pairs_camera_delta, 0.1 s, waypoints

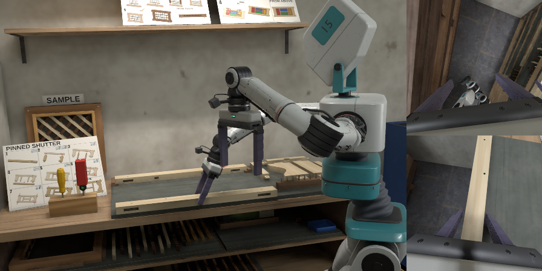R -19 266 1706, -37 92 9, -21 -18 96, 70. L 109 90 1182, 4 98 19, -64 -12 76, 128. Base. Camera 620, -4 -98 -19

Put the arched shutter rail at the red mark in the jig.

R: position x=+0 y=-22 z=-4 rotation rx=-0.3 ry=-0.4 rz=+0.2 | L: position x=+1 y=+0 z=-1 rotation rx=+0.2 ry=+0.7 rz=+0.2 | base forward=+0 left=+0 turn_left=+0.0
